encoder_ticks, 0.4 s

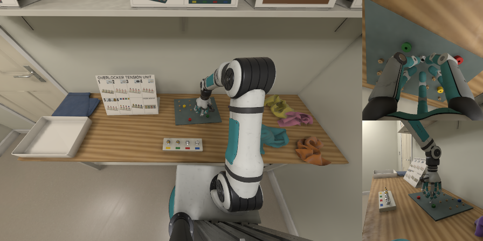R joints -6 35 101 0 44 -61, 599 61 61, 0 0 -100, 38 92 -1, 28, tips 0 -22 146, 21 -7 146, 13 18 147, -13 18 146, -21 -7 147. Torso joints 668. Camera 14 191 782, 56 3 -82, 5 -100 0
1975,2449,3202,2045,2543,1353,28,0,-22,146,21,-7,146,13,18,147,-13,18,146,-21,-7,147,668

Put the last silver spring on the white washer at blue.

1975,2492,3199,2045,2502,1353,29,0,-22,146,21,-7,146,13,17,147,-13,18,146,-21,-7,147,668
